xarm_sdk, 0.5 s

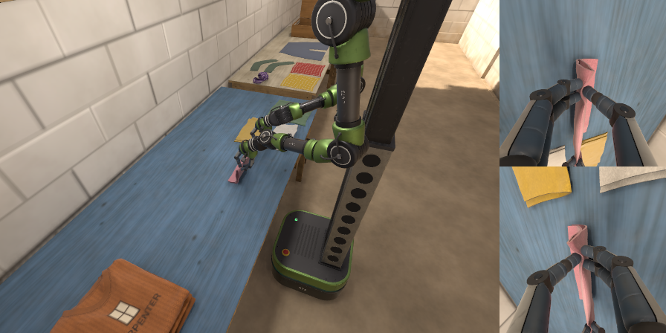R 418 -70 909, 31 -1 -95, -95 1 -31, 0, tips 0 -11 146, 12 6 147, -12 6 146. L 419 140 908, 32 0 -95, 95 -1 32, 0, tips 0 8 146, 12 -8 147, -12 -9 147. Base. Camera 26 976 1725, 29 -69 -67, -93 -37 -2
right.set_servo_cartesian([418.3, -70.1, 908.7, -161.7, -0.2, -90.5])
right.set_gripper_position(0)
right.move_thumb(0.0, -10.8, 145.7)
right.move_index(11.5, 5.8, 146.7)
right.move_middle(-11.5, 6.1, 146.0)
left.set_servo_cartesian([419.1, 139.7, 907.9, 161.6, -0.3, 89.7])
left.set_gripper_position(0)
left.move_thumb(0.0, 8.2, 146.4)
left.move_index(11.5, -8.5, 146.9)
left.move_middle(-11.5, -8.9, 147.3)
base.move(0.0, 0.0, 0.0)

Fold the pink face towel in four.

right.set_servo_cartesian([372.2, -70.2, 880.3, -154.7, -0.1, -90.5])
right.move_thumb(0.0, 1.1, 140.3)
right.move_index(11.5, -4.1, 142.5)
right.move_middle(-11.5, -2.0, 142.5)
left.set_servo_cartesian([372.5, 140.2, 879.5, 154.6, 0.0, 89.8])
left.move_thumb(0.0, -5.7, 139.6)
left.move_index(11.5, 1.3, 143.1)
left.move_middle(-11.5, 1.7, 143.1)
